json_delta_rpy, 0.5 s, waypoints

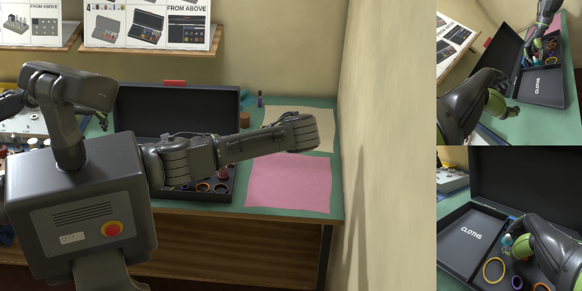R 364 -256 869, 21 46 -87, 95 -31 7, 23, tips 16 28 124, 21 66 126, 4 65 125, -12 60 122, -28 62 109. L 450 -45 991, 2 -17 -98, -19 97 -17, 55, tips 15 -12 124, 21 -82 125, 4 -82 126, -13 -82 122, -28 -85 109. Base. Camera -879 -81 1953, 75 -20 -63, -29 -96 -4

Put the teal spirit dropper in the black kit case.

{"right": {"position": {"x": -0.2, "y": 0.2, "z": -1.1}, "rotation": {"roll": 0.0, "pitch": 0.1, "yaw": 0.0}, "grip": 0.32, "thumb": {"thumb_x": 0.0, "thumb_y": -3.0, "thumb_z": 0.0}, "index": {"index_x": 0.3, "index_y": 4.6, "index_z": 0.0}, "middle": {"middle_x": 0.0, "middle_y": 4.5, "middle_z": -0.2}, "ring": {"ring_x": 0.0, "ring_y": 4.0, "ring_z": 0.0}, "little": {"little_x": 0.0, "little_y": 4.0, "little_z": 0.0}}, "left": {"position": {"x": 0.0, "y": -0.1, "z": 0.0}, "thumb": {"thumb_x": 0.3, "thumb_y": -0.3, "thumb_z": 0.0}, "index": {"index_x": -0.8, "index_y": 0.4, "index_z": 0.0}, "middle": {"middle_x": 0.0, "middle_y": 0.6, "middle_z": 0.0}, "ring": {"ring_x": 0.0, "ring_y": -0.2, "ring_z": 0.0}, "little": {"little_x": 0.2, "little_y": 0.0, "little_z": 0.0}}}
